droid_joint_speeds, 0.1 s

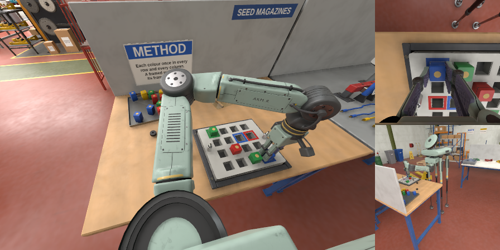R joints 4 106 82 115 -108 -90 -122, 413 -387 55, 0 0 -100, -3 100 0, 33. Torso joints 619. Base. Camera 233 -17 497, 66 -14 -74, -21 -98 0

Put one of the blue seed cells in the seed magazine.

[0.00, 0.00, 0.00, 0.00, 0.00, 0.00, 0.00, 0.60, 0.000, 0.000, 0.000, 0.00]
